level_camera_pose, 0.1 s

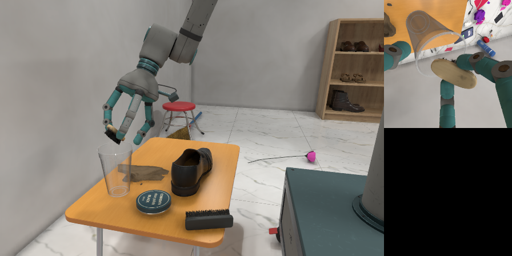R -194 226 676, -36 84 -41, -56 -54 -63, 58, tips 0 -67 179, 23 12 180, -22 11 179. Camera 705, 0 30 95, 100 -1 0
R452557419464584459444446437058t500500500i500500500m500500500

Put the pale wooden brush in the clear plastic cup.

R451562419464584460444446437044i488498495m513499495
